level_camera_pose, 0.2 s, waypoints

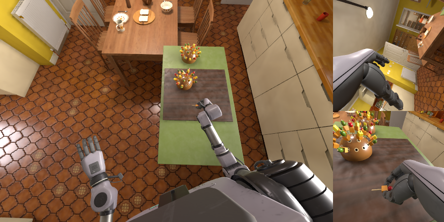R 236 782 301, -39 92 10, 57 16 80, 1, tips 14 34 123, 21 58 125, 5 44 67, -11 41 59, -27 37 54. L -355 580 -4, -63 60 49, -1 62 -78, 96, tips 15 12 123, 26 -105 124, 5 -106 125, -16 -106 122, -40 -102 103. Base. Camera 840, 0 95 31, 100 0 0
R559696325461592510557516580001t500500500i500500500m500500500r500500500l500500500 L411645249437560549499562422096t500500500i500500500m500500500r500500500l500500500 B500500500

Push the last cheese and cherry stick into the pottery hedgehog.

R557693334470595511569514571000t504522491i498477489m500500497r500501498l500501499 L411645249437561549499562422096
